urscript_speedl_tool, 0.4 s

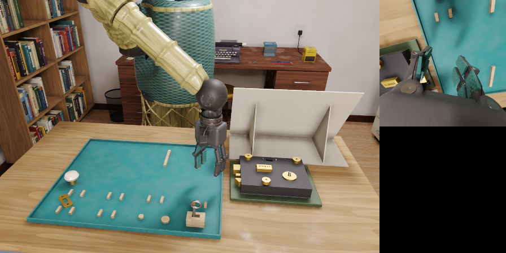R 60 550 772, 1 100 0, -81 1 59, 57. Base. Camera 641, 0 48 88, 100 0 0

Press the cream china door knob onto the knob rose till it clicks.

speedl(in_tool([0.134, 0.201, 0.008, 0.00, 0.00, 0.00]), a=5)
rq_move(125)
set_base([0.000, 0.000, 0.000])
